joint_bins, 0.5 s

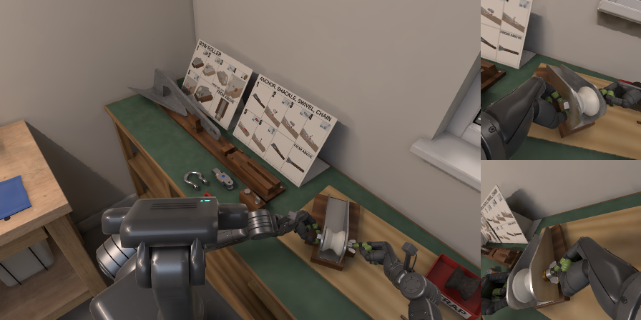R joints 53 33 -58 77 96 -38 42, 576 -46 80, -19 89 -41, 96 8 -26, 0, tips 21 44 80, 18 44 123, 6 43 74, -10 40 66, -22 39 60. L joints 22 23 -32 117 12 -63 86, 509 58 86, 32 -69 -65, -91 -42 0, 8, tips 15 -33 124, 15 -65 126, 7 -46 63, -11 -43 55, -22 -42 50. Torso joints 297. Base. Camera -58 -176 941, 51 52 -69, 72 -69 1

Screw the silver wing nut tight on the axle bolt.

122 128 130 126 130 130 120 0 128 128 128 128 129 128 128 128 128 128 128 128 128 128 128 130 128 128 125 130 129 127 0 128 127 127 128 128 128 128 128 128 128 128 128 128 128 128 128 128 128 128
